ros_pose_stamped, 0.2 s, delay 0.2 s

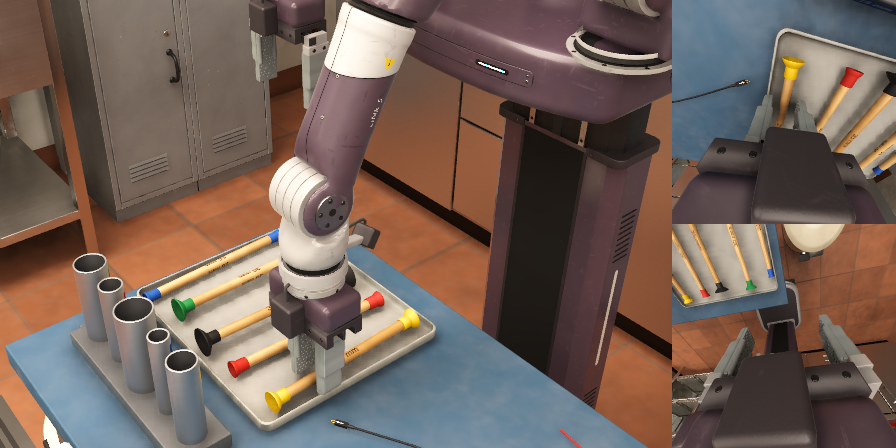R 332 -105 1076, 0 0 -100, 0 -100 0, 94. L 505 170 885, 0 1 -100, 4 -100 -1, 33. Base. Camera 922 736 1554, -51 -65 -56, -78 62 -1
right_pose: {position: {x: 0.3318, y: -0.1055, z: 1.0760}, orientation: {x: 1.000, y: 0.000, z: 0.000, w: 0.000}}
right_gripper: {position: 0.0940}
left_pose: {position: {x: 0.5047, y: 0.1700, z: 0.8852}, orientation: {x: -1.000, y: -0.020, z: -0.002, w: 0.003}}
left_gripper: {position: 0.0327}
base: {forward: 0.0000, left: 0.0000, turn_left: 0.000}

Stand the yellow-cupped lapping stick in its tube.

right_pose: {position: {x: 0.3336, y: -0.1046, z: 1.0756}, orientation: {x: 1.000, y: 0.000, z: -0.001, w: 0.000}}
left_pose: {position: {x: 0.5040, y: 0.1701, z: 0.8793}, orientation: {x: -1.000, y: -0.020, z: 0.000, w: 0.000}}
left_gripper: {position: 0.0000}
base: {forward: 0.0002, left: -0.0001, turn_left: 0.000}
